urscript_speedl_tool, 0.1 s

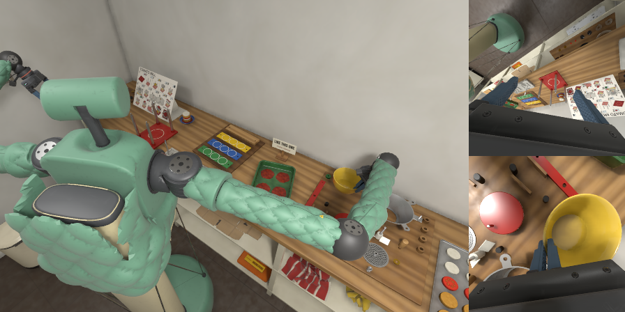R 581 957 741, -25 97 8, -31 -16 94, 5. L -970 673 1156, 42 91 5, -12 0 99, 110. Base. Camera 1098, -1 70 71, 100 1 0

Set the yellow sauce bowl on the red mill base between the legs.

speedl(in_tool([0.064, 0.060, 0.004, 0.00, 0.00, 0.00]), a=5) # right
rq_move(255) # right
speedl(in_tool([0.000, 0.000, 0.000, 0.00, 0.00, 0.00]), a=5) # left
rq_move(0) # left
set_base([0.000, 0.000, 0.00])
